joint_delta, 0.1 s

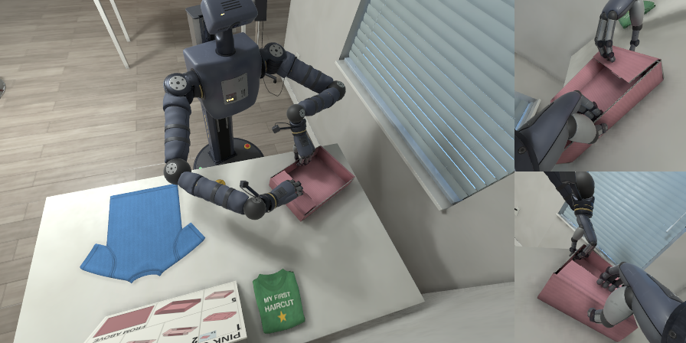R joints 70 30 -67 67 130 -66 -73, 589 -35 848, -3 47 -88, -7 88 48, 49, tips 15 15 124, 21 79 125, 4 80 126, -12 79 122, -27 81 109. L joints 68 42 -73 127 41 -91 73, 482 105 823, 3 0 -100, -100 9 -3, 0, tips 15 -41 123, 20 -54 125, 3 -52 125, -13 -50 120, -27 -49 109. Torso joints 549. Base. Camera 856 -404 1677, -42 32 -85, 54 84 5

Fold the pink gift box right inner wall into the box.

R503496495493495497502493t500504500i500495500m500496500r500496500l500497500 L495500495495497505499500t499474488i499516493m501507496r501503499l500500500 B500500500
